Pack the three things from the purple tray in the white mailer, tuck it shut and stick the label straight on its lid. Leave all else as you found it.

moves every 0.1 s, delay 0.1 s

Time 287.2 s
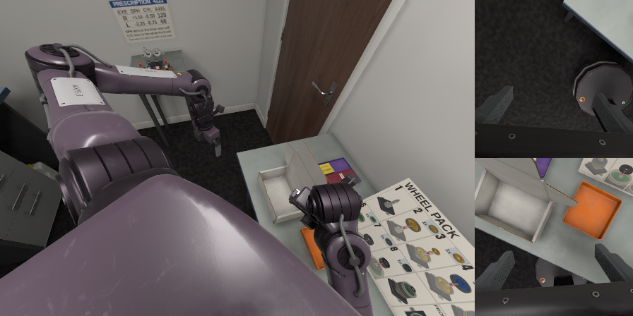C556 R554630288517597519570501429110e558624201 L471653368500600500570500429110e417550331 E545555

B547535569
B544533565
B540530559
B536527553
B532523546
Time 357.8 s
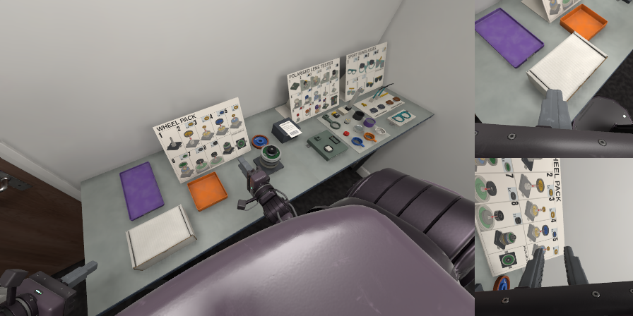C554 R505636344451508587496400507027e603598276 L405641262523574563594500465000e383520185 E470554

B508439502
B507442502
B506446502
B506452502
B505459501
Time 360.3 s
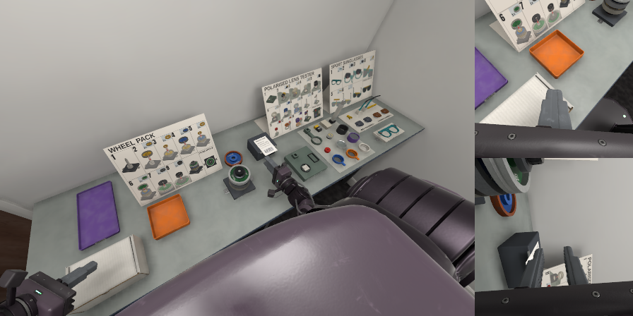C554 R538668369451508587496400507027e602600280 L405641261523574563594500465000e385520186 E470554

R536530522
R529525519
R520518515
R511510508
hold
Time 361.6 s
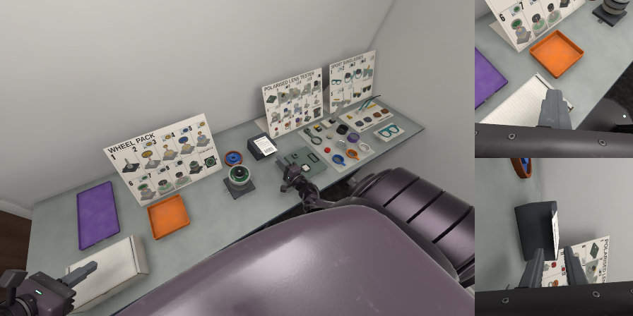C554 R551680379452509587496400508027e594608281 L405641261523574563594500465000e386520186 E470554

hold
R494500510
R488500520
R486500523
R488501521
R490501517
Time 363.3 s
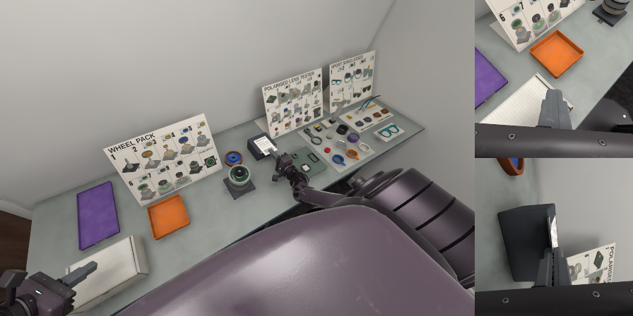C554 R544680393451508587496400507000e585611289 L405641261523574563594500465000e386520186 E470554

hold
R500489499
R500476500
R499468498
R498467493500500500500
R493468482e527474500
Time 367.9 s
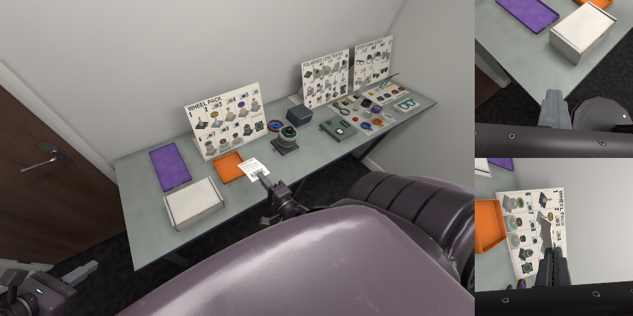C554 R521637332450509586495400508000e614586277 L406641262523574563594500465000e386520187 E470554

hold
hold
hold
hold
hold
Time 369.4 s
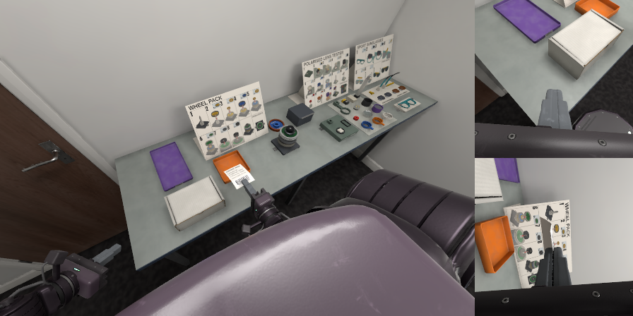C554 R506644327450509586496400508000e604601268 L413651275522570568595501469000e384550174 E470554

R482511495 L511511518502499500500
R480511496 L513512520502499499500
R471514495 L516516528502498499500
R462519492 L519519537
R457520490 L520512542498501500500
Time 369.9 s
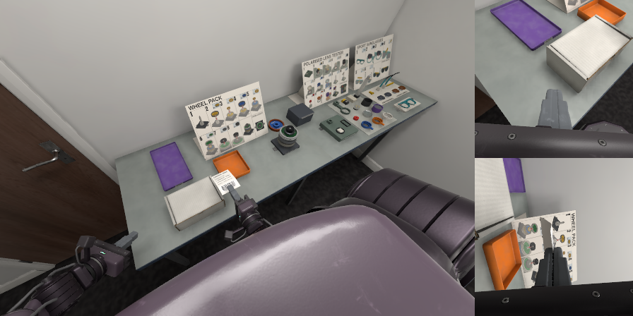C554 R490653324450509586496400508000e588615262 L419660289520566572596501472000e398590170 E470554

R456520489 L519503543495503501500
R456520489 L518499543493504502500
R458519489 L518499542492504502500
R466516492 L516503534494503501500
R475513494 L514507525
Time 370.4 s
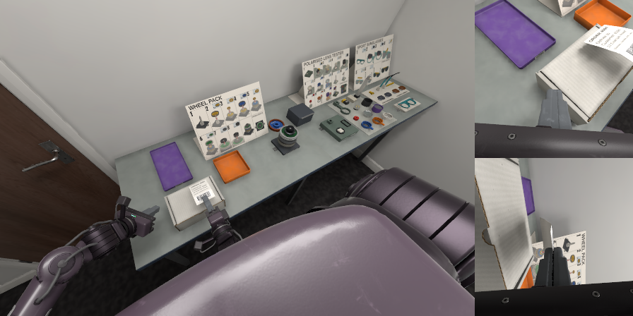C554 R466664319450509586496400507000e565624255 L429662313523574564594500466000e403607195 E470554

R487507496 L509506512
hold
L501499499
R502500499
hold
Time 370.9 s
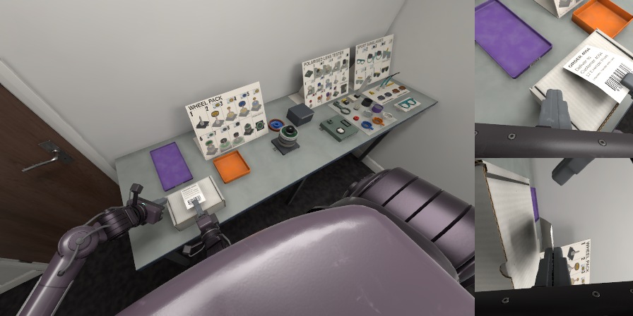C554 R461666318450509586496400508000e560625255 L432664318523574563594500466000e405609199 E470554

hold
R501500501 L500500500
R502500501
hold
hold
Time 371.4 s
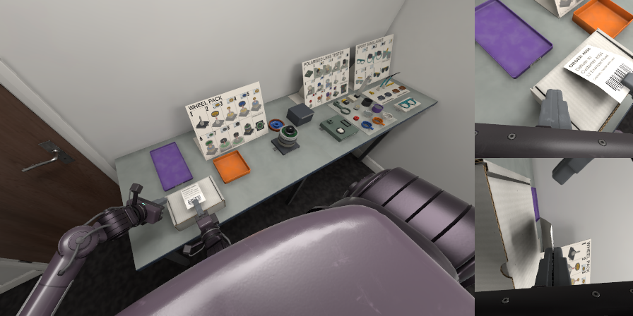C554 R461667318450509586495400508000e561625255 L432665318523574563594500466000e405609199 E470554

hold
R500507500 L511503509
R499513501 L522506519
R500513501 L531507527
R502511499 L534509531500501501500
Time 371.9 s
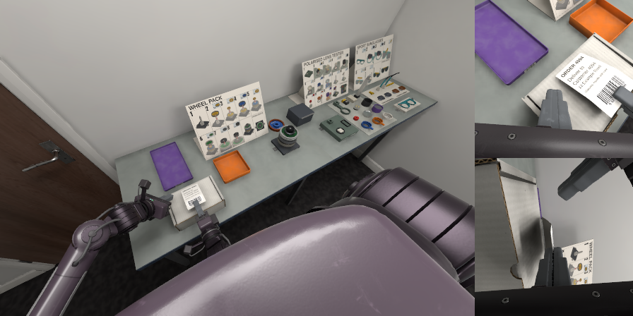C554 R460671318450509586495400508000e558625254 L440667325523574563594500466000e409613207 E470554

R502509497 L533511528
R502508497 L527512521
L517514512
R501501498 L509516505
L504514501
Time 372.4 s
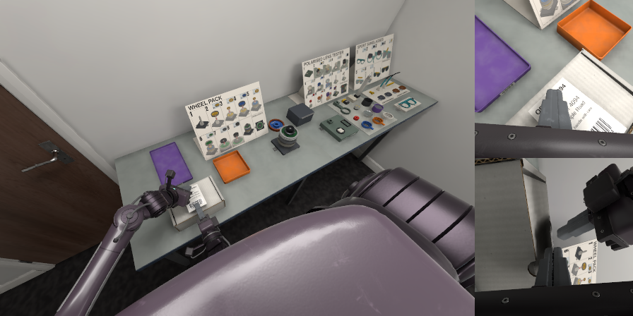C554 R460675317450509586496400508000e556625253 L451675335523575562594500465000e417617217 E470554

R501499499501500500512 L502511499501500500500
R501498500
R501498499 L500505499
hold
hold
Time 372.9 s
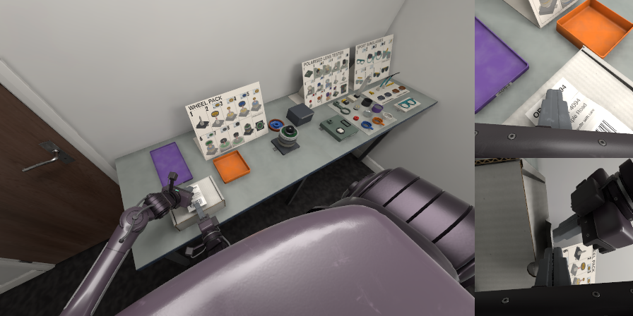C554 R460674318450508586496400507008e555625254 L452677336524574564594501465000e417617217 E470554

hold
hold
hold
hold
R506500491
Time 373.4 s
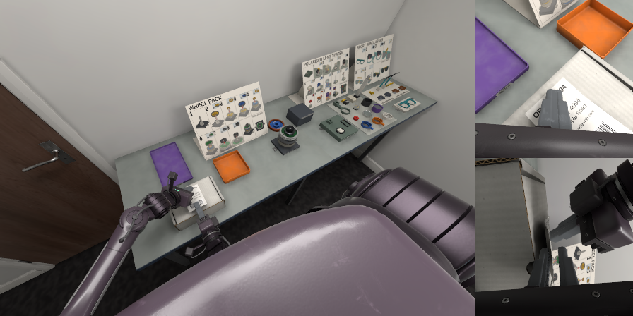C554 R460674318450508586496400507012e555625254 L451677336524573564594501465000e417617218 E470554

R512499483500500500511
R522495481e520497495
R530490487500500501527e529495499
R538488491e537491500
R541486493500500500538e540488501 L500504498
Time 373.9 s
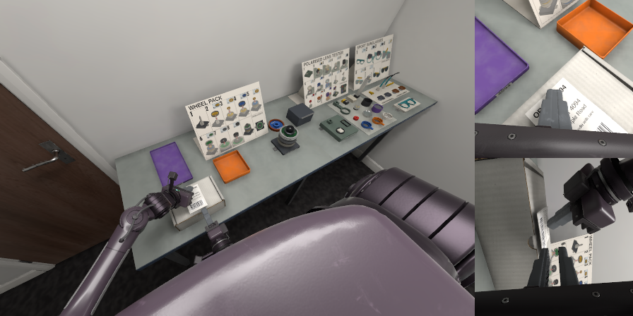C554 R473671310450508586496400507025e569622252 L452677336524573564594501465000e417617218 E470554

R537487495e535488502 L500498498
R530489496e526490502 L502491496
R517493497 L509490483
L516496470
L512504476e497500483
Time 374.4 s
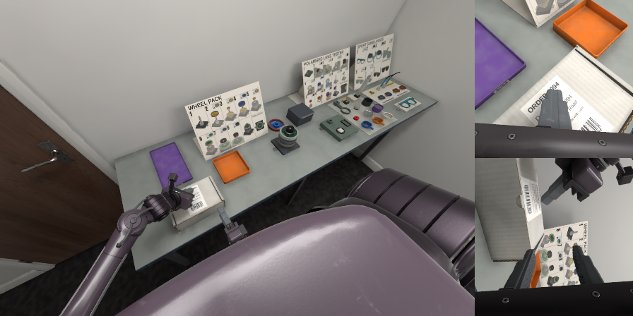C554 R486666308450509586496400507050e581617252 L455674329523574563594500465000e416617211 E470554

L505508491
L501509499
L501508501
L501505500
L501504498
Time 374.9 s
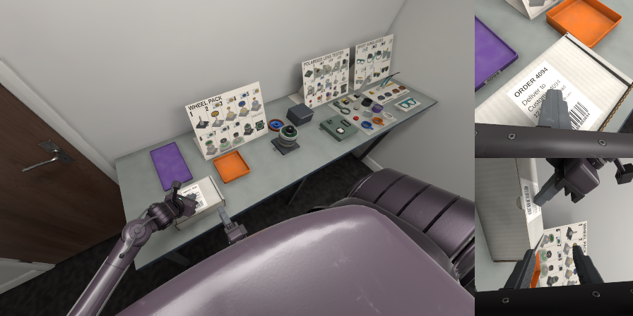C554 R486666308450508586496400507050e581618252 L456677328523574563594501465000e416617210 E470554

L501498498
L502491495
L509490483
L516496471
L513504477
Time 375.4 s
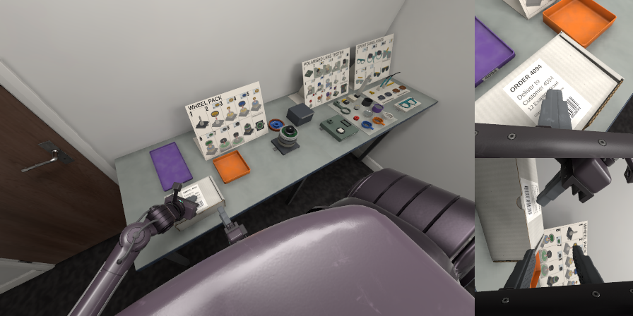C554 R486666308450508586496400507050e581618252 L460675320523574563594500465000e416617204 E470554

L506508491
L501509499
L500508501
L500505500
hold
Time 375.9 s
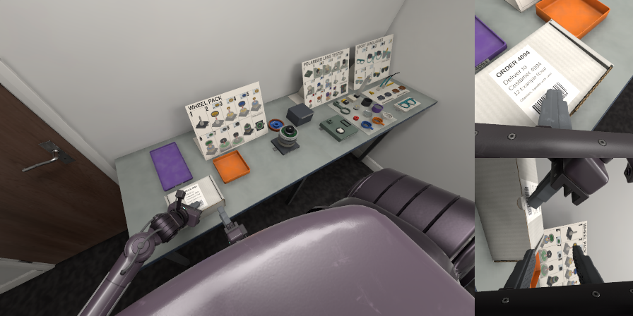C554 R486666308450508586496400507050e581618253 L461678319524574563594500465000e416617203 E470554

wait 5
R500499499
hold
hold
hold
L500495499
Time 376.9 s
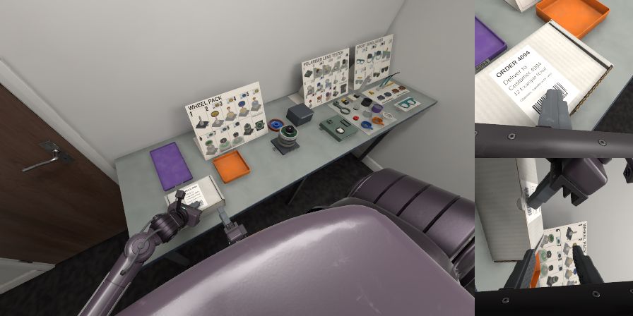C554 R486666308450508586496400507050e581618253 L461677320524573564594500465000e416617204 E470554

L499486498499500501510
L494478495500500500508
L486477489500500500523
L476477482
L467476477500500500535
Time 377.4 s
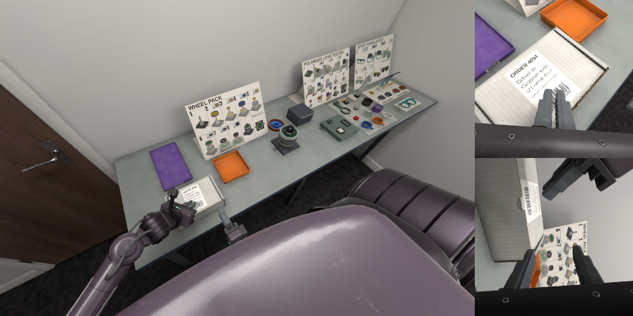C554 R486666308450508586496400507050e581618252 L455667314523574563594501465006e411614198 E470554

R500500499 L463476475
L464477476500500500530e474474478
L469480480
L477484484
L489491491
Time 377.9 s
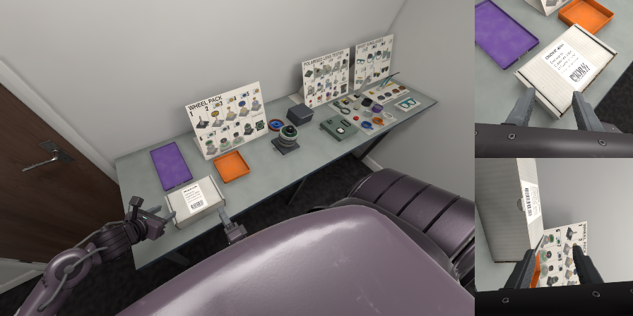C554 R486666308450508586496400507050e581618252 L438657304523574563594501465050e401603188 E470554

hold
hold
hold
hold
hold
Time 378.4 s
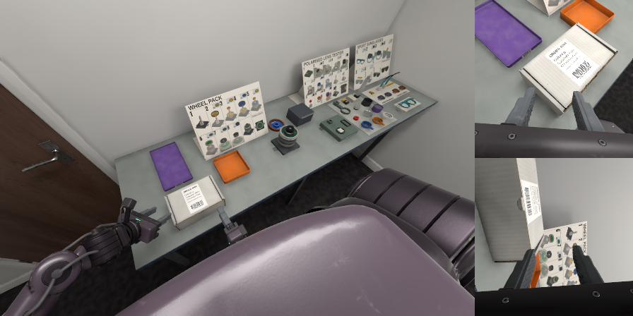C554 R486666308450508586496400507050e581618252 L436655302523574563594501465050e398600186 E470554

hold
hold
hold
hold
hold
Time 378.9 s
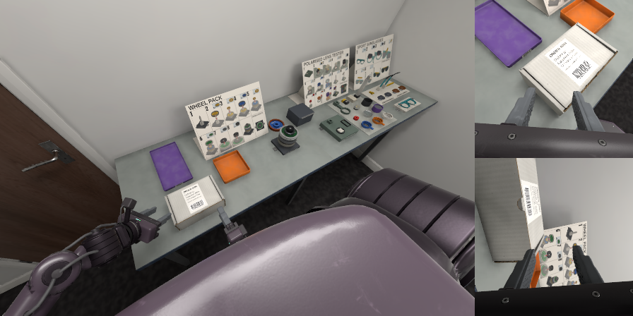C554 R486666308450508586496400507050e581618252 L436655303523574563594501465050e398600186 E470554

hold
hold
hold
hold
hold
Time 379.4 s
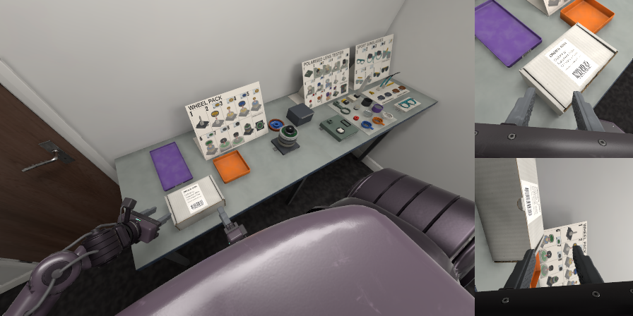C554 R486666308450508586496400507050e581618252 L436655303523574563594501465050e398600186 E470554

done
